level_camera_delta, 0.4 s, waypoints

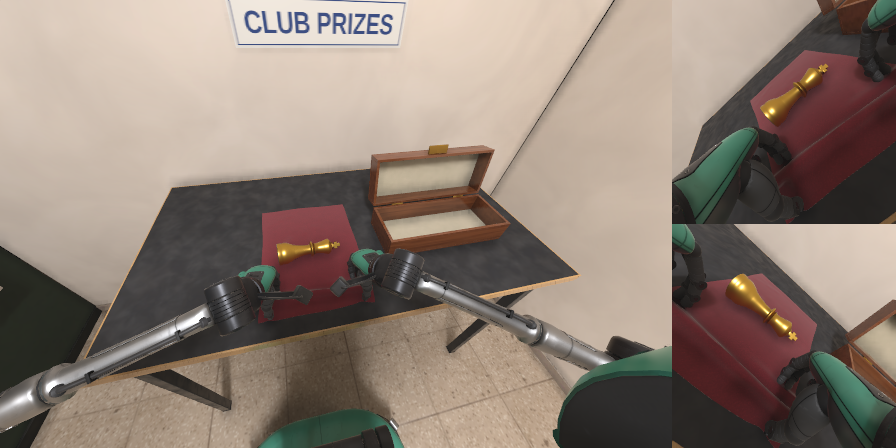R 71 503 301, 0 100 1, -29 -1 96, 49, tips 14 7 125, 24 72 126, 6 72 125, -10 40 66, -22 39 59. L -140 503 255, 0 100 1, 11 1 -99, 50, tips 15 -7 125, 24 -72 126, 7 -73 125, -10 -40 66, -21 -39 59. Base. Camera 518, 2 70 71, 100 -2 0

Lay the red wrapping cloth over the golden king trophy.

R501505501501500500491t501501500i500491500m500492500r500500500l500500500 L499505501501500500485t500493500i500510500m500508500r500500500l500500500 B500500500
